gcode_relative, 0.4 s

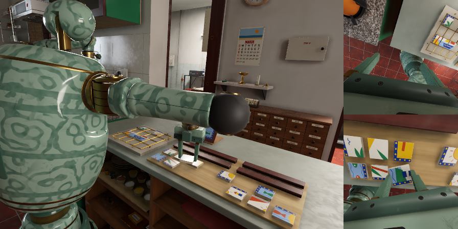R 347 -364 65, 0 -1 -100, 20 -98 1, 51. L 400 304 295, 0 0 -100, 0 -100 0, 110. Base. Camera -279 -662 413, 82 50 -26, 53 -84 6

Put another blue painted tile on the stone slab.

T1 G91 G1 X36.8 Y96.8 Z0.3 A0.2 B0.3 C24.8 S45.2
